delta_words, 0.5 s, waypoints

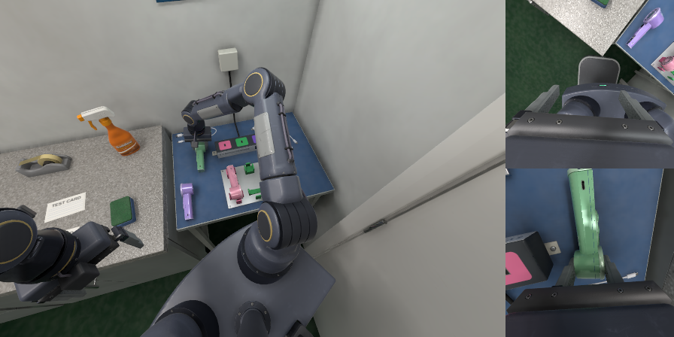R -246 708 565, -14 99 8, -98 -12 -16, 45. L -286 428 40, 0 100 0, 69 0 72, 110. Base. Head -45 58. Camera 737, 0 85 53, 100 0 0

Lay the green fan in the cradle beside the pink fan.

R right 8 up 47 near 4 tipnear 1 cw 6 close 10 L right 0 B500500500 E501500
